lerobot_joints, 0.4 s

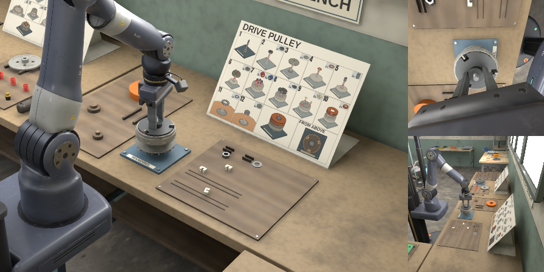R joints 1 21 105 0 54 72, 414 -11 100, -1 0 -100, -96 -29 1, 33. Torso joints 447. Base. Camera -681 -969 1000, 68 49 -54, 61 -79 5
{"j1.pos": 1.1, "j2.pos": 21.0, "j3.pos": 105.4, "j4.pos": -0.4, "j5.pos": 53.8, "j6.pos": 72.3, "grip.pos": 30, "t1.pos": 446.8, "forward.pos": 0.0, "left.pos": 0.0, "turn_left.pos": 0.0}

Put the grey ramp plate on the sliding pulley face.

{"j1.pos": 1.2, "j2.pos": 21.0, "j3.pos": 105.5, "j4.pos": -0.4, "j5.pos": 53.8, "j6.pos": 72.1, "grip.pos": 40, "t1.pos": 446.8, "forward.pos": 0.0, "left.pos": -0.1, "turn_left.pos": 0.0}
